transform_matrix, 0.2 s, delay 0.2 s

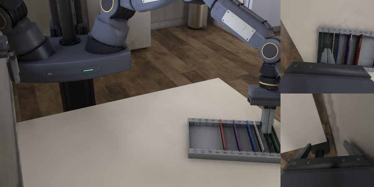R 420 -201 193, 0 0 -100, 0 -100 0, 110. L 619 533 50, 25 -8 -97, -31 -95 0, 0. Camera 1272 51 598, -85 16 -50, 20 98 -2
right matrix: 1.000 0.000 -0.001 0.420 0.000 -1.000 -0.002 -0.201 -0.001 0.002 -1.000 0.193; gripper: 0.110
left matrix: 0.919 -0.309 0.246 0.619 -0.298 -0.951 -0.079 0.533 0.259 0.000 -0.966 0.050; gripper: 0.000

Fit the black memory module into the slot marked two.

right matrix: 1.000 0.000 0.000 0.421 0.000 -1.000 -0.001 -0.200 0.000 0.001 -1.000 0.193
left matrix: 0.918 -0.308 0.248 0.619 -0.298 -0.951 -0.078 0.534 0.260 -0.003 -0.966 0.037
